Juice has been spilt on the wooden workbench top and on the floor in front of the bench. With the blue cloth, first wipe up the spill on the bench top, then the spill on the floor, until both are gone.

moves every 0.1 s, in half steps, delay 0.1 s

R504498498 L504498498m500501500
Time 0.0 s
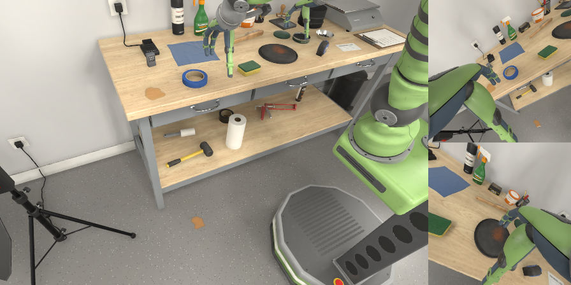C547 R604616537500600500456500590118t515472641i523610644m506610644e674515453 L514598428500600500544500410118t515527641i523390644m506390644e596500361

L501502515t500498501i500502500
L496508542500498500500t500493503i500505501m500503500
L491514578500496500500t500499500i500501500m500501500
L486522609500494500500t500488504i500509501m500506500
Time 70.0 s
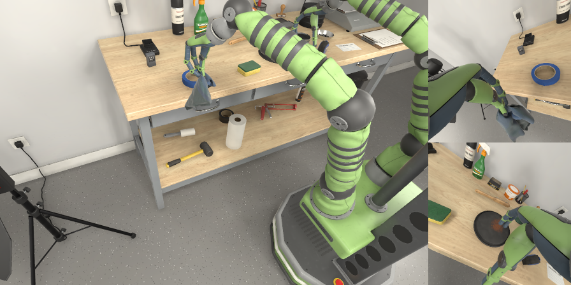C547 R614621532500600500456500590118t515472641i523610644m506610644e696595451 L498614445494600503589507455000t513477647i522463642m504463642e592592371

L503468676514514520500
L499488681514512520500
L497502682515512522500
L497506682515514522500
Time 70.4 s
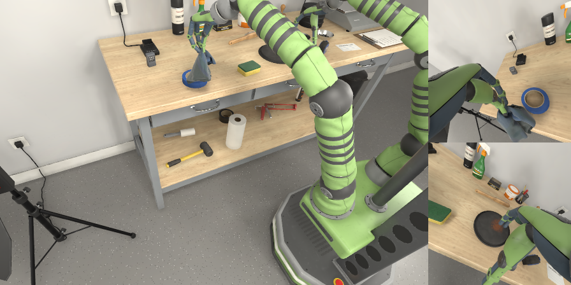C547 R613621532500600500456500590118t515472641i523610644m506610644e696595451 L497608473485598511585519450000t513477647i522463642m504463642e585595384

L498508679515514522500e464534600
L498510679515514522500
L497510677515512522500
L497510677515514522500
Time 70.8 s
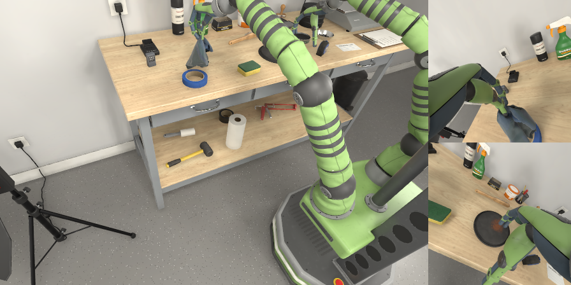C547 R614621532500600500456500590118t515472641i523610644m506610644e696594451 L496610502475595519578532446000t513477647i522463642m504463642e580600400

L496510675518514523500
L493516670518516524500
L492530662518514524500
L489548652515512522500
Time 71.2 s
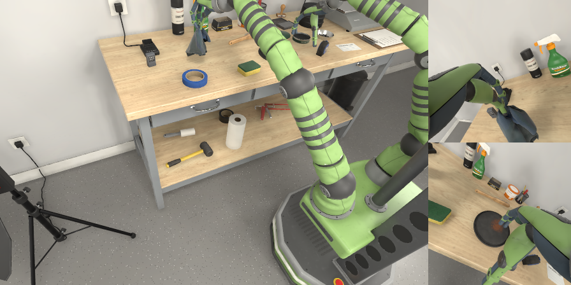C547 R613621532500600500456500590118t515472641i523610644m506610644e696594451 L494612530466589530569545444000t513477647i522463642m504463642e576609420

L485574634
L481598613
L479618586
L478628564
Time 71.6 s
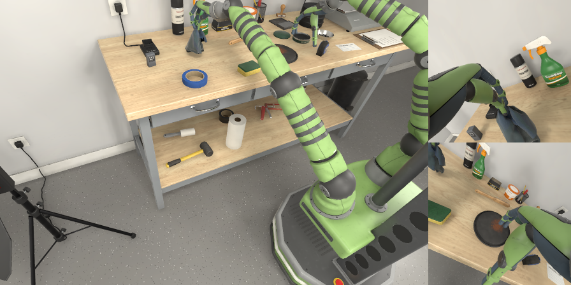C547 R613621532500600500456500590118t515472641i523610644m506610644e696594451 L491624551461585535563552443000t513477647i522463642m504463642e574623438

L477626544
L481618534
L484598523
L488576517
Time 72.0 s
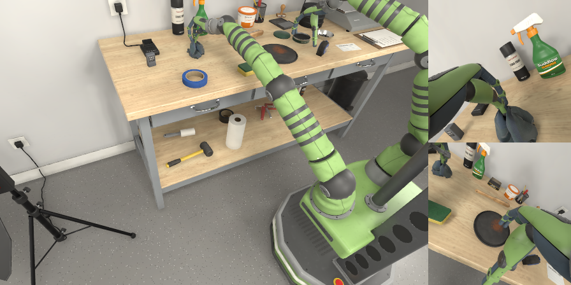C547 R614621532500600500456500590118t515472641i523610644m506610644e696594451 L487643559461585536563553443000t513477647i522463642m504463642e572630443

L494548510
hold
hold
hold
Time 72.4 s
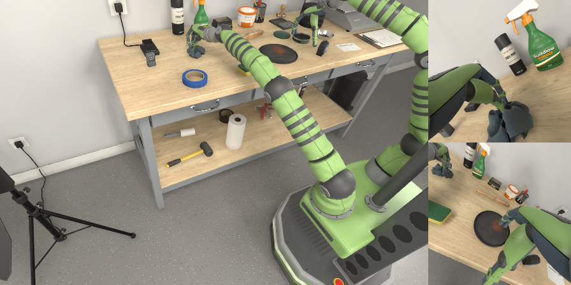C547 R614621532500600500456500590118t515472641i523610644m506610644e696594451 L485652561461585536563553443000t513477647i522463642m504463642e571632444

hold
hold
hold
hold
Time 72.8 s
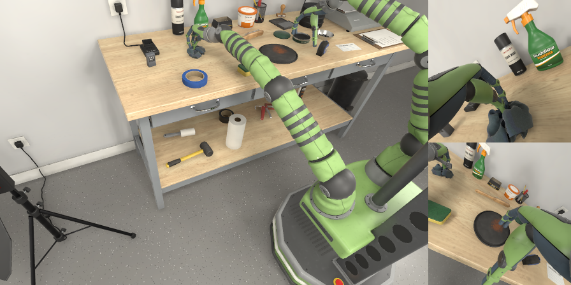C547 R614621532500600500456500590118t515472641i523610644m506610644e696594451 L485652561461585536563553443000t513477647i522463642m504463642e571632444

L505496497
hold
hold
hold
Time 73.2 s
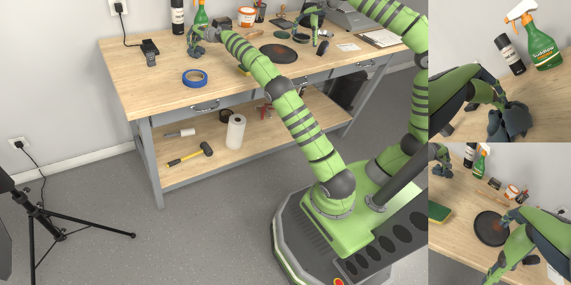C547 R614621532500600500456500590118t515472641i523610644m506610644e696594451 L486652561461585536563553443000t513477647i522463642m504463642e571632444

hold
hold
Lt504466497i494515490m501507495
Lt503480500i498501497m502495499
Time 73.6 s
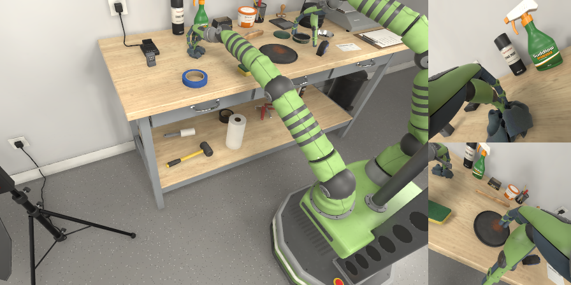C547 R613621532500600500456500590118t515472641i523610644m506610644e696594451 L486652561461585536563553443000t513477647i522463642m504463642e572631444

Lt502497500i501483501m501485500
Lt501506500i502479501m500481501
Lt501511499i500477501m499480501
Lt500509499i500487501m500486501
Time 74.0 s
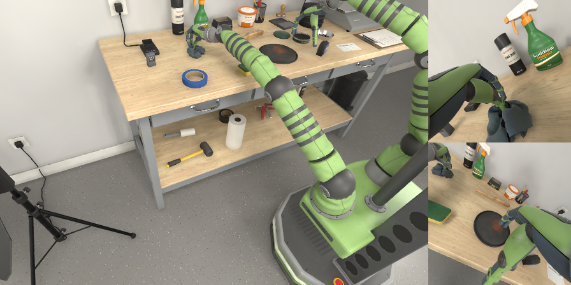C547 R614621532500600500456500590118t515472641i523610644m506610644e696594451 L486652561461585536563553443016t515476647i524444643m506446643e572631444

Li499495500m500494500
Lt500502499i500501500
L507488497t500508499i500496500m500495500
L512466488t500516498i500490500m500489500
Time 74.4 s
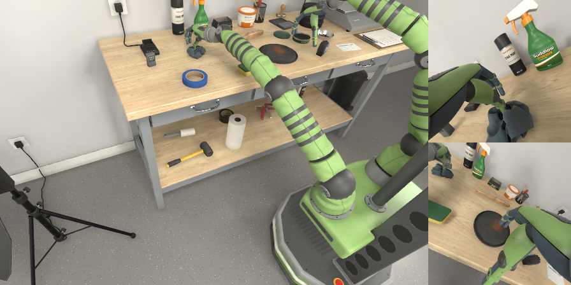C547 R614621532500600500456500590118t515472641i523610644m506610644e696594451 L486652561461585536563553443030t515481647i523436643m506436643e572631444

L520438477t500524497i500484500m500484501
L531410463t500522496i500483500m500483500
L541396451t500517497i500482500m500483500e513438449
L549390441t500513500i500483500m500483500e520426435
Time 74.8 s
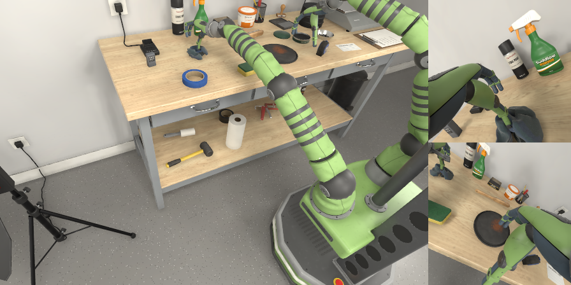C547 R613621532500600500456500590118t515472641i523610644m506610644e696594451 L488642557461585536563553444071t515503644i523418644m506418644e573627441

L555394431t500515499i500483500m500483500e523418424
L561402424t500515498i500483500m500482500e532416414
L561414424t500515496i500486500m500486500
L554434432
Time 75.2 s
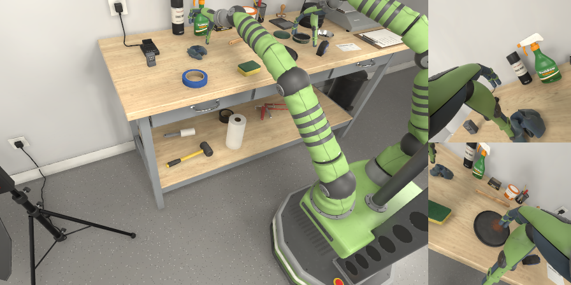C547 R614621532500600500456500590118t515472641i523610644m506610644e696594451 L497626547460584536563554444111t515521643i523395644m506395644e577614430

L541454451
L525476470m500499500
L513488485
hold
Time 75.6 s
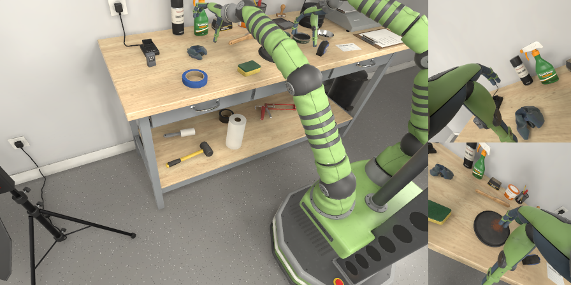C547 R614621532500600500456500590118t515472641i523610644m506610644e696594451 L503619539460584536563553444118t515528641i523390644m506390644e581606420

hold
hold
hold
hold
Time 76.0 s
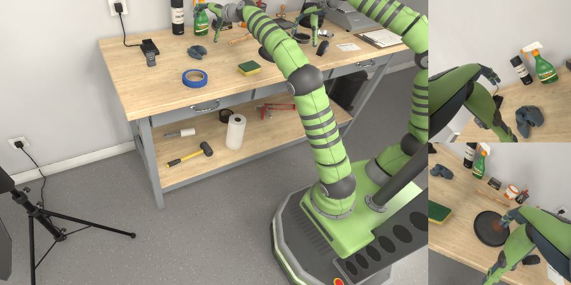C547 R613621532500600500456500590118t515472641i523610644m506610644e696594451 L503619539461585536563553443118t515528640i523390644m506390644e581605419

hold
hold
hold
hold
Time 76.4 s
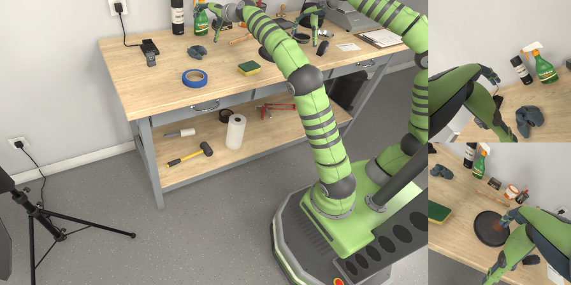C547 R613621532500600500456500590118t515472641i523610644m506610644e696594451 L503619539461585536563553443118t515528640i523390644m506390644e581605419

hold
hold
hold
hold
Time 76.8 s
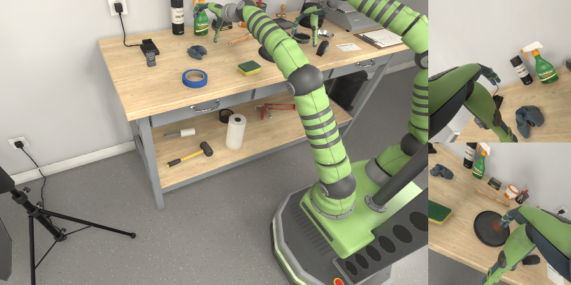C547 R614621532500600500456500590118t515472641i523610644m506610644e696594451 L503619539461585536563553443118t515528640i523390644m506390644e581605419

hold
hold
hold
hold
